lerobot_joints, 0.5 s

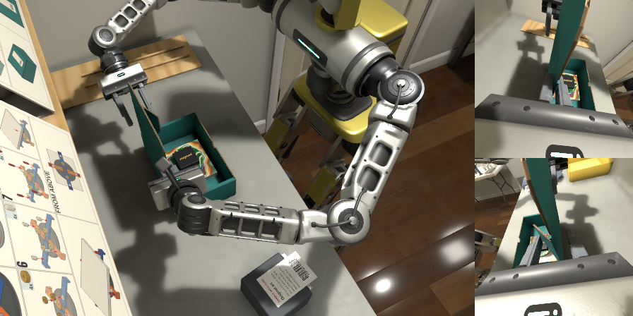R joints 69 58 -71 88 137 -63 -73, 488 -163 189, 5 88 -47, 100 -6 1, 48. L joints 70 29 -66 73 125 -68 -69, 510 7 190, -14 -87 -47, -99 16 0, 8. Torso joints 389. Base. Camera 699 539 1037, -33 -45 -83, -82 57 2
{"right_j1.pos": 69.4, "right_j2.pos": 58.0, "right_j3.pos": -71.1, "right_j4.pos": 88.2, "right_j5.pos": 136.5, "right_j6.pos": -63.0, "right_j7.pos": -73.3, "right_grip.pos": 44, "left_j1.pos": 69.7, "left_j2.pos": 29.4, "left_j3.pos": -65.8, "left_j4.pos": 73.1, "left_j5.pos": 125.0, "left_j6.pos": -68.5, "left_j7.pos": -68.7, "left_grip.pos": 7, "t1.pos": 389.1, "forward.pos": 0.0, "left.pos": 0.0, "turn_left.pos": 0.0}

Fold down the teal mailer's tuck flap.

{"right_j1.pos": 70.0, "right_j2.pos": 66.3, "right_j3.pos": -68.5, "right_j4.pos": 89.3, "right_j5.pos": 136.9, "right_j6.pos": -70.5, "right_j7.pos": -73.6, "right_grip.pos": 33, "left_j1.pos": 69.6, "left_j2.pos": 29.3, "left_j3.pos": -65.9, "left_j4.pos": 73.1, "left_j5.pos": 124.9, "left_j6.pos": -68.5, "left_j7.pos": -68.7, "left_grip.pos": 0, "t1.pos": 390.1, "forward.pos": 0.0, "left.pos": 0.0, "turn_left.pos": 0.0}
